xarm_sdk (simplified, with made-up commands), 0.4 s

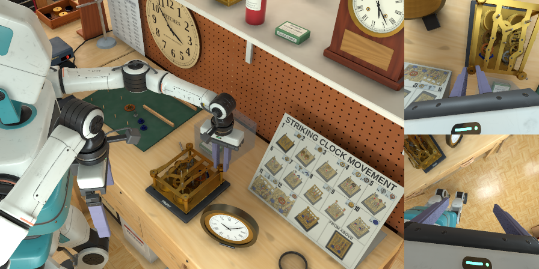R 301 -265 411, 0 0 -100, 0 -100 0, 128. L 609 89 107, 0 0 -100, -83 56 0, 24. Base. Camera 465 -866 1199, 6 71 -70, 100 -10 -1
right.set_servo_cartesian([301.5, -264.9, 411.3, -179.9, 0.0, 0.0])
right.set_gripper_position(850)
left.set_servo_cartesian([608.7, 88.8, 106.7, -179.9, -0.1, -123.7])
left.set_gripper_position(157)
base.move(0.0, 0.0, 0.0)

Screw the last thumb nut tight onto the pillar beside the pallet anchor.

right.set_servo_cartesian([301.5, -265.0, 411.6, -179.9, 0.0, 0.0])
left.set_servo_cartesian([607.7, 88.9, 106.7, -179.8, 0.0, -175.5])
left.set_gripper_position(98)
base.move(-0.1, 0.0, 0.0)
